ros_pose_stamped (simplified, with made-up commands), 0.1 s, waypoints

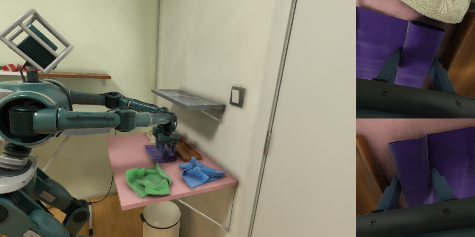R 618 -58 15, 3 -1 -100, -100 -1 -3, 50. L 624 64 14, 2 -1 -100, 100 0 2, 50. Base. Camera 230 -996 490, 40 88 -26, 91 -40 7
right_pose: {position: {x: 0.6178, y: -0.0576, z: 0.0149}, orientation: {x: -0.711, y: 0.703, z: -0.013, w: 0.007}}
right_gripper: {position: 0.0501}
left_pose: {position: {x: 0.6245, y: 0.0637, z: 0.0138}, orientation: {x: 0.709, y: 0.706, z: 0.005, w: 0.010}}
left_gripper: {position: 0.0498}
base: {forward: 0.0000, left: 0.0000, turn_left: 0.000}

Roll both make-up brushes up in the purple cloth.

right_pose: {position: {x: 0.6181, y: -0.0576, z: 0.0145}, orientation: {x: -0.711, y: 0.703, z: -0.012, w: 0.007}}
left_pose: {position: {x: 0.6258, y: 0.0639, z: 0.0135}, orientation: {x: 0.708, y: 0.706, z: 0.008, w: 0.013}}
base: {forward: 0.0002, left: -0.0003, turn_left: 0.001}
